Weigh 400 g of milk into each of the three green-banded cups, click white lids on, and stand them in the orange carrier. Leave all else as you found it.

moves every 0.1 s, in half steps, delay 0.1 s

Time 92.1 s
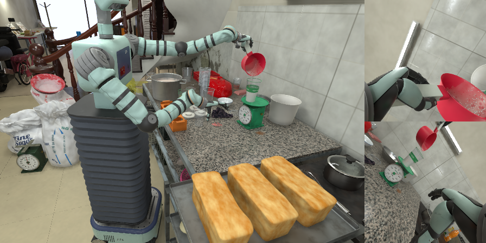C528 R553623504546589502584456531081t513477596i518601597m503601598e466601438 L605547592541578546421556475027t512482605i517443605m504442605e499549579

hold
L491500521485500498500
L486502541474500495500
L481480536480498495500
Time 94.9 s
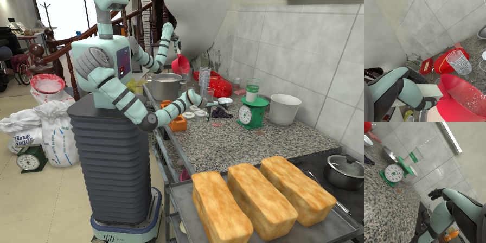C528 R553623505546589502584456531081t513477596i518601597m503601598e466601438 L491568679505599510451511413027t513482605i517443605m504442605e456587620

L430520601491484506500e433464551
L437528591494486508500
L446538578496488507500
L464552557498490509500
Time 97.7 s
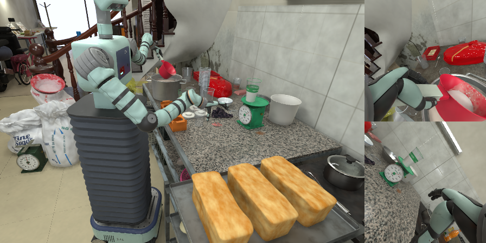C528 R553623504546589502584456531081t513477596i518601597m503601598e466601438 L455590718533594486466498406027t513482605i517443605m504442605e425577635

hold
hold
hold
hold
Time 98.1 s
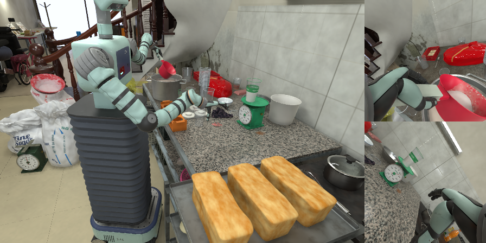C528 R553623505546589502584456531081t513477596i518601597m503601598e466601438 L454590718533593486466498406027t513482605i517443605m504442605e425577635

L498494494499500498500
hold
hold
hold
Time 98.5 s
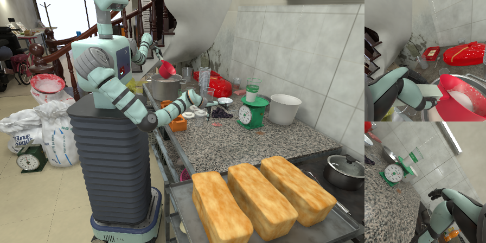C528 R553623505546589502584456531081t513477596i518601597m503601598e466601438 L454590718534593486466498406027t513482605i517443605m504442605e425577635

L498478499499500498500
L497460497498500494500
L502448491498502492500
L512440484498504492500
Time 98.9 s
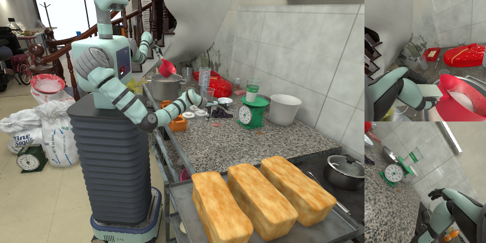C528 R553623505546589502584456531081t513477596i518601597m503601598e466601438 L454587718535592485466498406027t513482605i517443605m504442605e425575636

L534446470500504494500
L557456458505506495500
L573466447507508494500
L581474439507510494500
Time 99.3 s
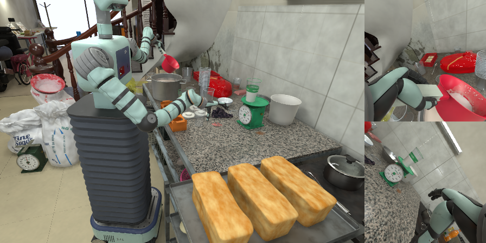C528 R553623504546589502584456531081t513477596i518601597m503601598e466601438 L462576712539591485462501407027t513482605i517443605m504443605e430575636

L584478436505510495500
L585478438505510495500
L585478438507510494500
L585478438507510494500
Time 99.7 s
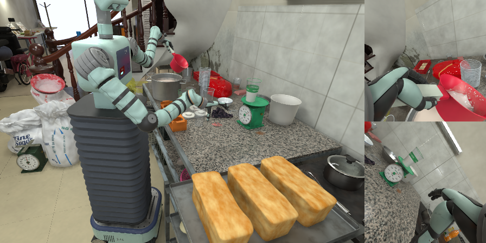C528 R553623505546589502584456531081t513477596i518601597m503601598e466601438 L481572700540591488457507410027t513482605i517443605m504443605e439581631

L585478438505510495500
L584478436505510495500
L584478436507510494500
L584480436507512496500
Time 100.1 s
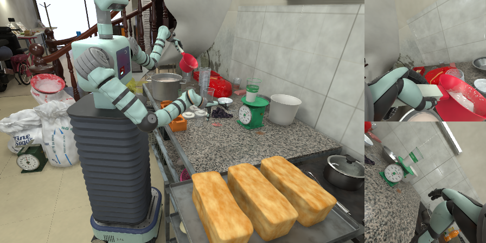C528 R553623504546589502584456531081t513477596i518601597m503601598e466601438 L498568688541590490451512413027t513482605i517443605m504443605e447584626

L582480437507512496500
L582480437507510494500
L582480437507510494500
L582480435507510494500
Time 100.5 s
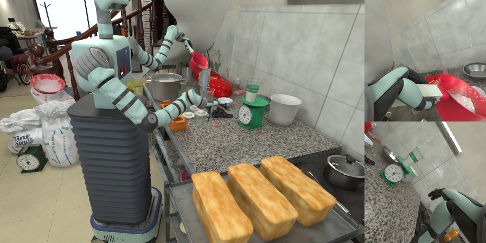C528 R553623504546589502584456531081t513477596i518601597m503601598e466601438 L520564673543590492445519419027t513482605i517443605m504443605e455584622

L582480435507510494500
L582482435507510494500
L581482433507510494500
L581482433507510494500
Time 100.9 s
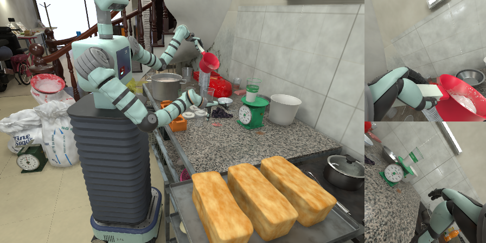C528 R553623504546589502584456531081t513477596i518601597m503601598e466601438 L539561660545589494440525424027t513482605i517443605m504443605e464582618

L581484433507510494500
L580484433507510494500
L580482433507508494500
L580484433509508494500
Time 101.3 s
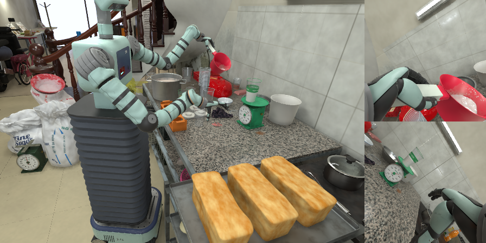C528 R553623504546589502584456531081t513477596i518601597m503601598e466601438 L558558645547588495435531431027t513482605i517443605m504443605e473578612

L579484431509510494500
L579484431507510494500
L580484433507510494500
L580484433509510494500t501481495i500513496m500505498
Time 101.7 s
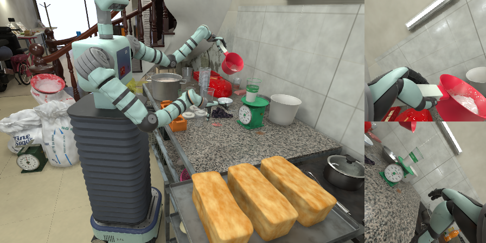C528 R553623504546589502584456531081t513477596i518601597m503601598e466601438 L577556631549587497431536437027t513482605i517443605m504443605e483572605

L578484434507510494500
L572486437507508496500
L555496450505506497500
L536502464505506497500
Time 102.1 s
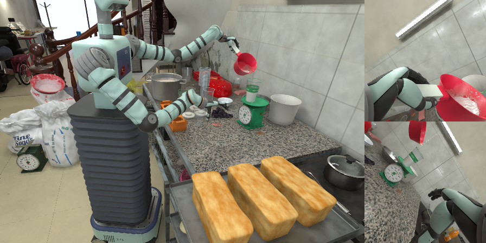C528 R553623504546589502584456531081t513477596i518601597m503601598e466601438 L595553617550586499428541444027t513482605i518443605m503442605e492561596

L518494466516502498500
L509484463526500503500
L506480459528500505500
L504482460526500505500
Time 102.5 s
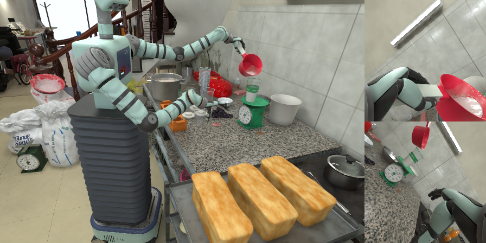C528 R553623505546589502584456531081t513477596i518601597m503601598e466601438 L602553610550586508427547451027t512482605i518443605m503442605e495557590

L504482460524500504500
L503482464524500504500
L501482467522502505500
L503484466522502505500
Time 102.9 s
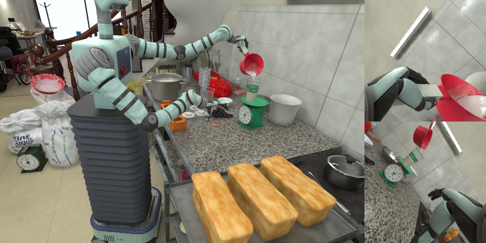C528 R553623504546589502584456531081t513477596i518601597m503601598e466601438 L603550602546585525425552460027t512482605i518443605m503442605e497554585

L503484464522500505500
L503486464522500505500
L502488462522500505500
L501490465521500503500
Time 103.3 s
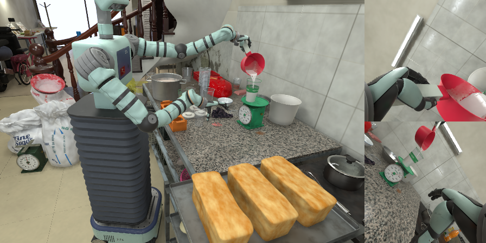C528 R553623505546589502584456531081t513477596i518601597m503601598e466601438 L605547596543582538422555470027t512482605i518443605m503442605e499551580

L500492477513500501500
hold
hold
L494496500500500500500
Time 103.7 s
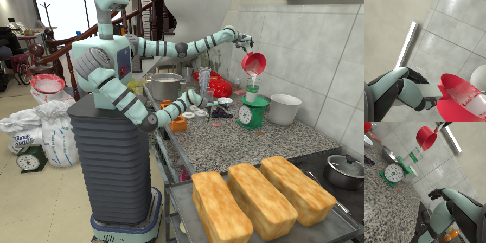C528 R553623504546589502584456531081t513477596i518601597m503601598e466601438 L606547591541579546421556475027t512482605i518443605m503442605e500550576

hold
hold
hold
hold
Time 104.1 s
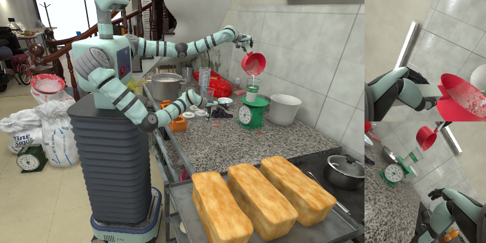C528 R553623504546589502584456531081t513477596i518601597m503601598e466601438 L606547591541579546421556475027t512482605i518443605m503442605e500550576

hold
L494496500t503481495
hold
hold
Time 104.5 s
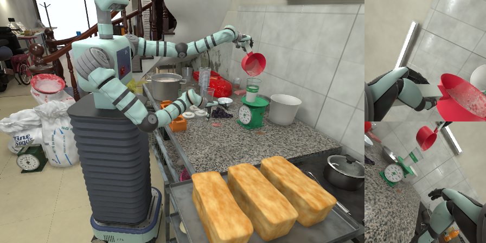C528 R553623504546589502584456531081t513477596i518601597m503601598e466601438 L606547591541579546421556475027t512482605i518443605m503442605e500550576

hold
hold
hold
hold
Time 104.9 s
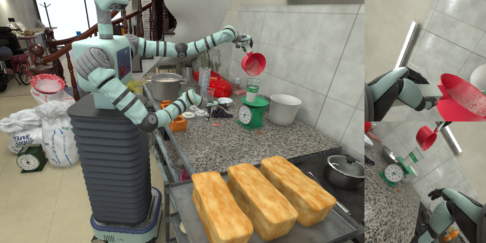C528 R553623504546589502584456531081t513477596i518601597m503601598e466601438 L606547591541579546421556475027t513482605i518443605m503442605e500550576

hold
hold
hold
hold
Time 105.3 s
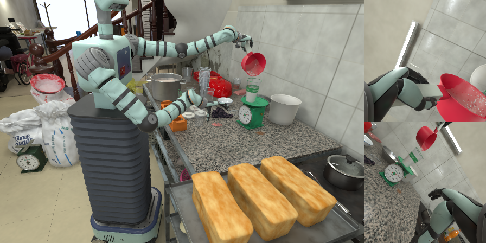C528 R553623504546589502584456531081t513477596i518601597m503601598e466601438 L606547591541579546421556475027t513482605i518443605m503442605e500550576

L490502523487500497500
L485502543474498495500
L479478537480498495500
L469458523491496498500
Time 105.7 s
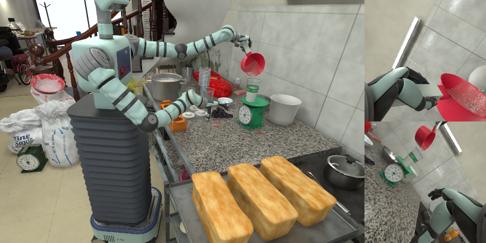C528 R553623504546589502584456531081t513477596i518601597m503601598e466601438 L604548596542582538422554469027t513482605i518443605m503442605e499552580

L438472525494492502500
L406496535493488504500e476566544
L391512548491486506500
L386518553489484507500
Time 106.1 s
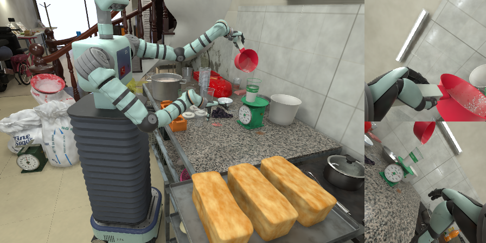C528 R553623504546589502584456531081t513477596i518601597m503601598e466601438 L592543603540585535424552461027t513482605i518443605m503442605e495560587

L386522553490484509500
L385522551490484509500
L387520551490484509500
L390520552490482509500
